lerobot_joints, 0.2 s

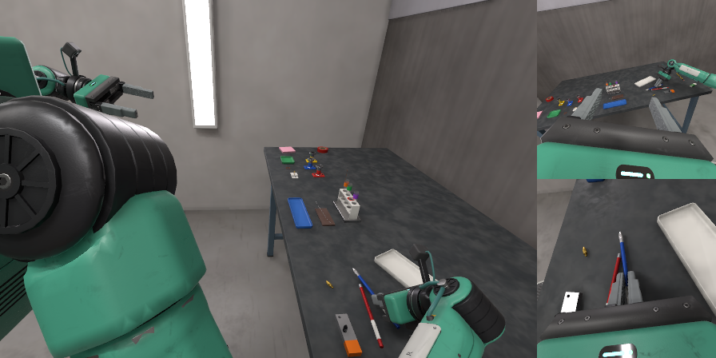R joints -25 27 57 101 -105 85 -61, 322 -646 24, 63 25 -73, 37 -93 0, 7. L joints 45 22 -32 118 -92 59 -39, 508 -42 388, 6 -99 -16, -95 -1 -31, 83. Torso joints 658. Camera -98 -409 517, 89 7 -45, 10 -99 5
{"right_j1.pos": -25.0, "right_j2.pos": 26.5, "right_j3.pos": 57.4, "right_j4.pos": 100.9, "right_j5.pos": -105.4, "right_j6.pos": 85.0, "right_j7.pos": -61.1, "right_grip.pos": 6, "left_j1.pos": 45.1, "left_j2.pos": 21.7, "left_j3.pos": -32.2, "left_j4.pos": 118.1, "left_j5.pos": -91.7, "left_j6.pos": 59.2, "left_j7.pos": -39.0, "left_grip.pos": 75, "t1.pos": 657.7}

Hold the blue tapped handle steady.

{"right_j1.pos": -25.7, "right_j2.pos": 28.8, "right_j3.pos": 57.7, "right_j4.pos": 101.6, "right_j5.pos": -101.3, "right_j6.pos": 88.4, "right_j7.pos": -63.3, "right_grip.pos": 0, "left_j1.pos": 43.8, "left_j2.pos": 19.2, "left_j3.pos": -36.2, "left_j4.pos": 117.8, "left_j5.pos": -94.5, "left_j6.pos": 58.3, "left_j7.pos": -39.8, "left_grip.pos": 69, "t1.pos": 657.8}
